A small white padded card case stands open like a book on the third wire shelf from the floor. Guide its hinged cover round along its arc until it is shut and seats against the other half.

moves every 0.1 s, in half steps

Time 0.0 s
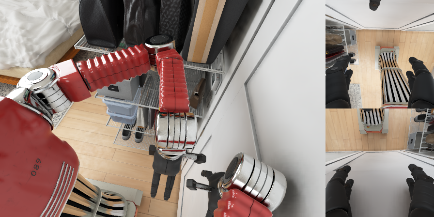C553 R542627267500600500517500598126t518426647i518574647m482574647r482426647e492578203 L510623288500600500483500402126t518574647i518426647m482426647r482574647e503577368

R498496499 L498496499
L483474510497496495500t500496500i500504500m500504500r500496500
L458440528494490490500t500493500i500507500m500507500r500493500
L443424522492488492500t500490500i500510500m500510500r500490500
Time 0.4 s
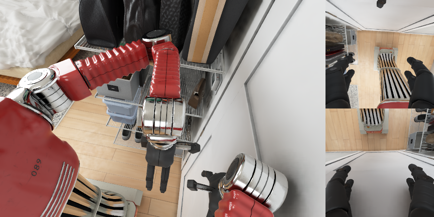C553 R542627267500600500517500598126t518426647i518574647m482574647r482426647e492578203 L504615291504600497487497401121t518568647i518432647m482432647r482568647e500574372

L443428496490490497500t500490500i500510500m500510500r500490500
L451436473488494507500t500491500i500511500m500511500r500489500
L457442460486496513500t500493500i500511500m500511500r500489500
L459448458483498516500t500495500i500511500m500511500r500489500
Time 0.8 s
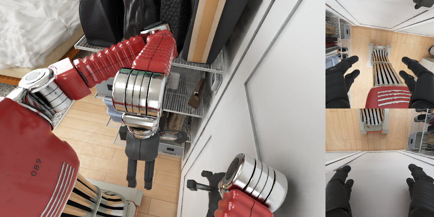C553 R542627267500600500517500598126t518426647i518574647m482574647r482426647e492578203 L494602284499599487492487401096t518557647i518445647m482445647r482555647e500567371

L460450456480500520500t500495500i500511500m500511500r500489500e506488483
R498498501 L464454456477502523500t500494500i500511500m500511500r500489500e505496487
L468456457477502525500t500493500i500511500m500511500r500489500e506504491
L471458461477504525500t500492500i500505500m500505500r500495500e506508493
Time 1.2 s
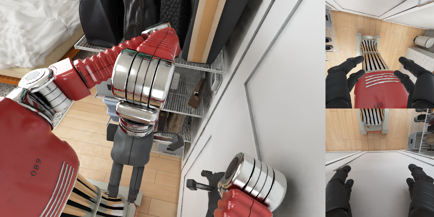C553 R542627267500600500517500598126t518426647i518574647m482574647r482426647e492578203 L486592274482594472495470405076t518550647i518458647m482458647r482542647e501566367

L472458464476504527500t500491500i500505500m500505500r500495500
L472458464474506528500t500491500
L476460467475506526500t500499499i500507499m500507499r500493499
L478460474476506527500t500486498i500526495m500526495r500474495
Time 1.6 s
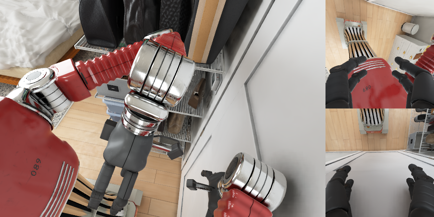C553 R542627267500600500517500598126t518426647i518574647m482574647r482426647e492578203 L480583266463582456499453412062t518542646i518464646m482464646r482536646e503569366

L479460476476508529500t500498500i500501500m500501500r500499500
L482460481476508529500t500498501i500494501m500494501r500506501
L483462485476508529500t500503501
L487462488476508529500t500501500
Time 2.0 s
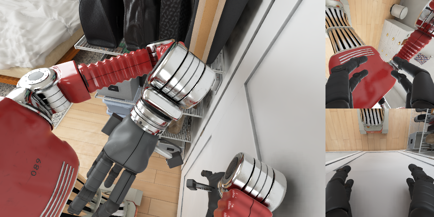C553 R542627267500600500517500598126t518426647i518574647m482574647r482426647e492578203 L477575263446565447505440420057t518538647i518464647m482464647r482536647e504577365

L487462493476508529500
L490464497476508529500
L491466502476510527500
L493466504476510529500
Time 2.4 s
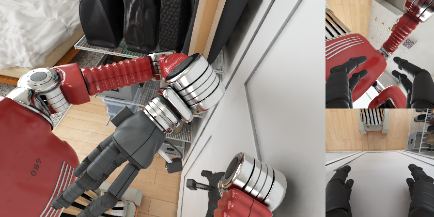C553 R542627267500600500517500598126t518426647i518574647m482574647r482426647e492578203 L474566262429538441516427433060t518538647i518462647m482462647r482538647e505586364

L496468509478510529500
L498468514476510527500
L499470518476510527500
L501474521476512529500
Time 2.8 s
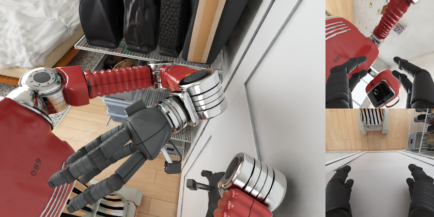C553 R542627267500600500517500598126t518426647i518574647m482574647r482426647e492578203 L474559265419512442527421445060t518538647i518462647m482462647r482538647e504596364

L502476525476512529500
L505478530478510527500e486548505
L505480534476512527500e484550504
L507484537476512527500
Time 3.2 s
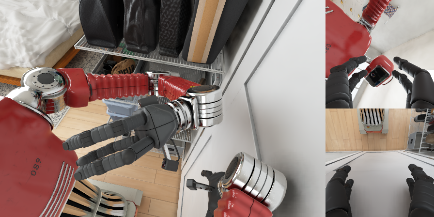C553 R542627267500600500517500598126t518426647i518574647m482574647r482426647e492578203 L476554272415484450540419457060t518538647i518462647m482462647r482538647e502608364

L511488538476512527500
L513492538476512527500
L514494541476512527500
L516496541476514527500
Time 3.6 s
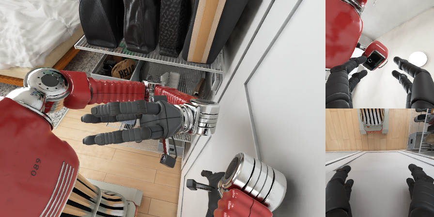C553 R542627267500600500517500598126t518426647i518574647m482574647r482426647e492578203 L479552281417459462554422467060t518538647i518462647m482462647r482538647e497620364

L518498542476514527500
L520502542475514526500
L519506546475514524500
L518508548475514524500
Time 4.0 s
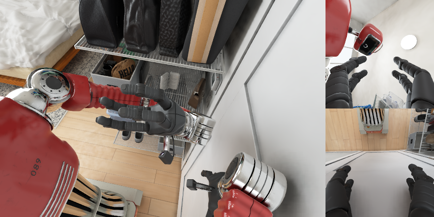C553 R542627267500600500517500598126t518426647i518574647m482574647r482426647e492578203 L484552292424438480565429475060t518538647i518462647m482462647r482538647e491632361

L520510549475514524500e471546491
L520514549475514524500e469544492
L520518549475514524500e466544487
L521520553473514524500e464546487
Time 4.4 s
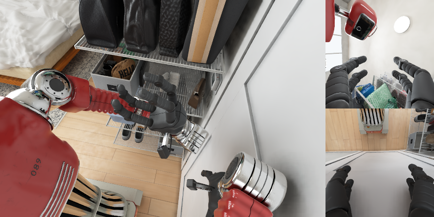C553 R542627267500600500517500598126t518426647i518574647m482574647r482426647e492578203 L490556304437422501576438481060t518538647i518462647m482462647r482538647e484642359

L519524553473514524500e464544487
L519526553473514524500
L519528555474512522500
L519532555474512522500
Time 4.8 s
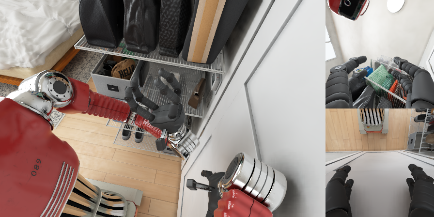C553 R542627267500600500517500598126t518426647i518574647m482574647r482426647e492578203 L495562316453415522585449484060t518538647i518462647m482462647r482538647e476651356

L519534555472514522500
L512526540479510517500
L504510517
L499500504498502499500
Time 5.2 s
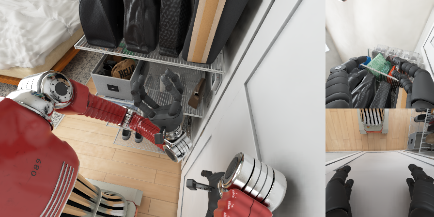C553 R542627267500600500517500598126t518426647i518574647m482574647r482426647e492578203 L498567324463414535588456485060t518538647i518462647m482462647r482538647e469656355

hold
hold
hold
L496496499
L496494499
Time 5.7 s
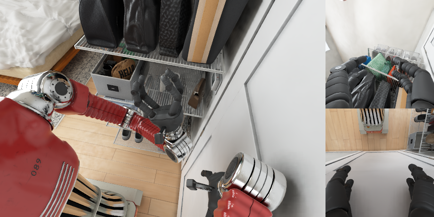C553 R542627267500600500517500598126t518426647i518574647m482574647r482426647e492578203 L498567323463414535588455485060t518538647i518462647m482462647r482538647e470656354

L496494501
hold
hold
hold
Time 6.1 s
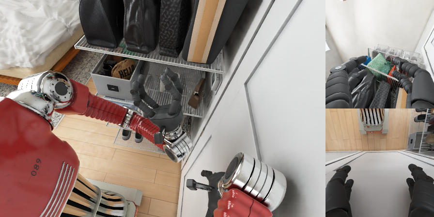C553 R542627267500600500517500598126t518426647i518574647m482574647r482426647e492578203 L498566324462414535588455485060t518538647i518462647m482462647r482538647e470656354

L500506515492502506500
L504518534487506511500e476512504
L506528547482510514500e467516506
L509532554477510517500e460520502
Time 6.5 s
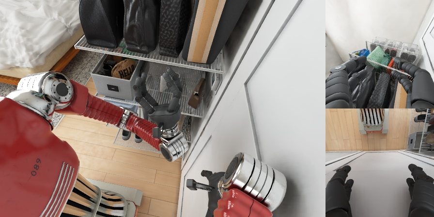C553 R542627267500600500517500598126t518426647i518574647m482574647r482426647e492578203 L500571332472416546591461485060t518538647i518462647m482462647r482538647e465658355

L510540558475512518500e457522499
L511544563472512520500e453522498
L512548565470512519500e451520498
L510552565468514519500e452518500
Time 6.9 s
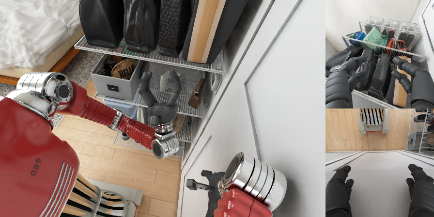C553 R542627267500600500517500598126t518426647i518574647m482574647r482426647e492578203 L503581344487423562594471484060t518538647i518462647m482462647r482538647e455663355

L510554565470514519500
L510556567470512519500
L508560566468512519500
L506562564466514518500
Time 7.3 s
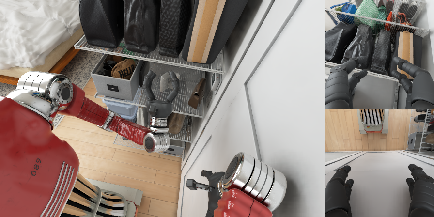C553 R542627267500600500517500598126t518426647i518574647m482574647r482426647e492578203 L506594359504439579596480480060t518538647i518462647m482462647r482538647e444666356

L505564561468512519500e450506510
L504568563468512519500e446502515
L500568562467512516500e448502511
L498570562467512516500e446500509
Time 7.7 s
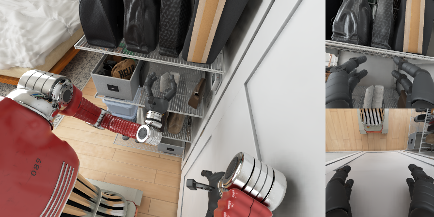C553 R542627267500600500517500598126t518426647i518574647m482574647r482426647e492578203 L507612375520464591596489474060t518538647i518462647m482462647r482538647e432667359

L495570559467510516500e446498509
L493572558467510514500e446496511
L494570556469510515500e448494511
L492568556469510515500e447490513
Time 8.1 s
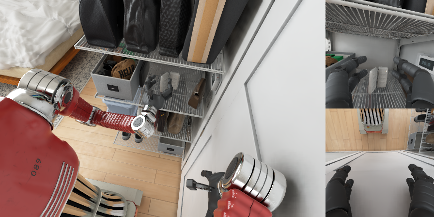C553 R542627267500600500517500598126t518426647i518574647m482574647r482426647e492578203 L506629388530489595595493469060t518538647i518462647m482462647r482538647e420666362

L490562553470510513500e451488514
L489556551472508511500e455486515
L490548547477508510500
L492534539481508508500
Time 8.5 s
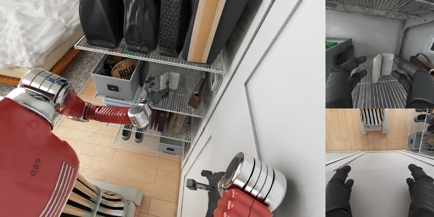C553 R542627267500600500517500598126t518426647i518574647m482574647r482426647e492578203 L505642399537510593593495464060t518538647i518462647m482462647r482538647e410663365

L494518521
L498504506
L500498500
L498496499498500499500
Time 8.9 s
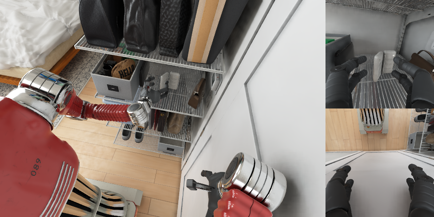C553 R542627267500600500517500598126t518426647i518574647m482574647r482426647e492578203 L504644401538513592593494463060t518538647i518462647m482462647r482538647e407662366

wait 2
L500498500
hold
L502498501
L502500501
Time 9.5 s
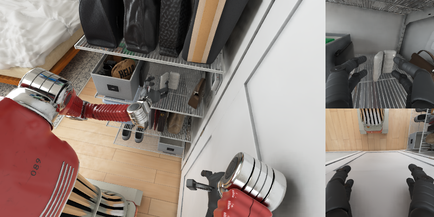C553 R542627267500600500517500598126t518426647i518574647m482574647r482426647e492578203 L505644401538513592593494463060t518538647i518462647m482462647r482538647e407662366

hold
hold
hold
L501510513495502503500
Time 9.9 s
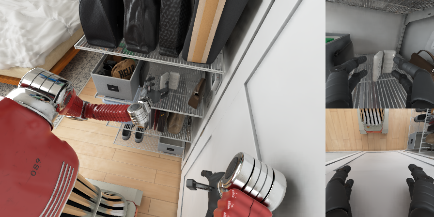C553 R542627267500600500517500598126t518426647i518574647m482574647r482426647e492578203 L505644401538513592593494463060t518538647i518462647m482462647r482538647e407662366

L503524528488504505500
L504534534484506506500
L505540536482506506500
L507542535482506506500
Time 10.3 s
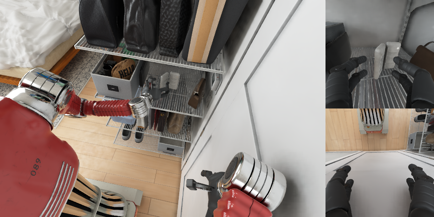C553 R542627267500600500517500598126t518426647i518574647m482574647r482426647e492578203 L506653409540526588591494460060t518538647i518462647m482462647r482538647e405660368

L510540532481506508500
L512534524481508508500e499488520
L514528516482508506500
L515516500486508505500
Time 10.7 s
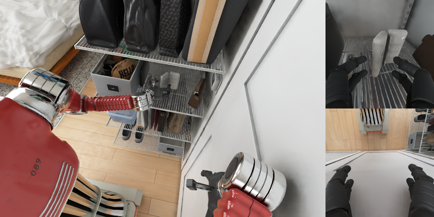C553 R542627267500600500517500598126t518426647i518574647m482574647r482426647e492578203 L510661413543540581589492456060t518538647i518462647m482462647r482538647e405658372

L517502484491508504500
L515494475493506502500
L513494472494506498500
L516496471497506497500
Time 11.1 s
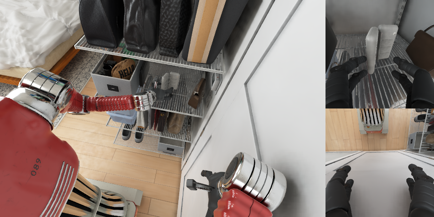C553 R542627267500600500517500598126t518426647i518574647m482574647r482426647e492578203 L513661407547544576587491452060t518538647i518462647m482462647r482538647e407659372

L517496473497506495500
L519496476499508496500
L522496479499512496500
L523496483502512494500
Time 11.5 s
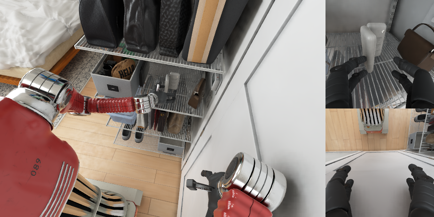C553 R542627267500600500517500598126t518426647i518574647m482574647r482426647e492578203 L518661402554543573583487446060t518538647i518462647m482462647r482538647e409660371

L524498486503514495500
L523500491505516495500
L524500496508518494500
L523500500508518494500
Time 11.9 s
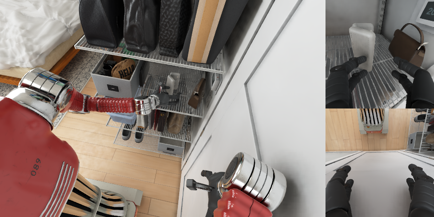C553 R542627267500600500517500598126t518426647i518574647m482574647r482426647e492578203 L524661400564537568575487436060t518538647i518462647m482462647r482538647e408658373

L522500502507520496500
L521500506509520496500
L518500511509518496500
L515500512509518496500
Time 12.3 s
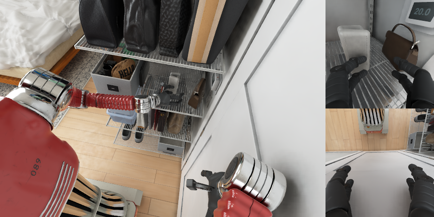C553 R542627267500600500517500598126t518426647i518574647m482574647r482426647e492578203 L529661402574530560565490425060t518538647i518462647m482462647r482538647e405654378

L512500511509516498500
L508500510506510500500
L504500509506506500500
L504498507504504499500
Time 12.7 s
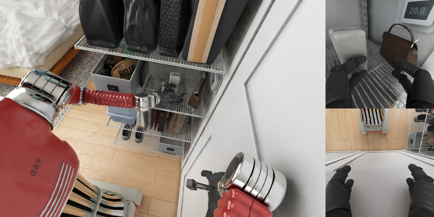C553 R542627267500600500517500598126t518426647i518574647m482574647r482426647e492578203 L531662404579527556559494420060t518538647i518462647m482462647r482538647e404651381

L502498507502502501500
L501498504
L499498502
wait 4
L498496499
hold
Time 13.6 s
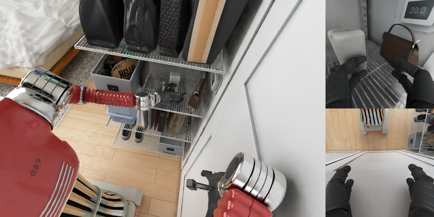C553 R542627267500600500517500598126t518426647i518574647m482574647r482426647e492578203 L531662404579527555559494419060t518538647i518462647m482462647r482538647e404651382

hold
L483488485502498501500
L467478467504494499500t500501500i500498500m500498500r500502500
L460478448506492500500t500505500i500495500m500495500r500505500
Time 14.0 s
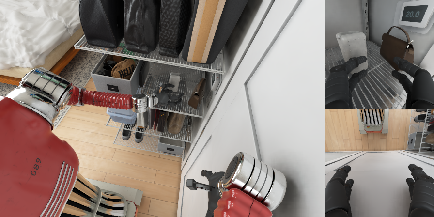C553 R542627267500600500517500598126t518426647i518574647m482574647r482426647e492578203 L527659399577526558561496421061t518539647i518461647m482462647r482538647e401652380

L458482438506490500500t500508500i500492500m500491500r500509500
L460488432504490499500t500511500i500489500m500489500r500511500
L461492428504492499500t500511500i500488500m500488500r500512500
L466492433504492499500t500511500i500488500m500488500r500512500
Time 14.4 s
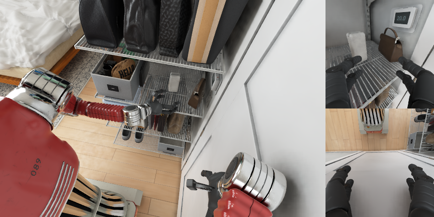C553 R542627267500600500517500598126t518426647i518574647m482574647r482426647e492578203 L519657386574524563565499424083t518550647i518451647m482451647r482549647e397658369

L473494443502494499500t500511500i500489500m500489500r500511500
L486496467501496498500t500511500i500489500m500489500r500511500
L494498490t500511500i500489500m500489500r500511500
L498498499500500500500t500510500i500488500m500488500r500511500
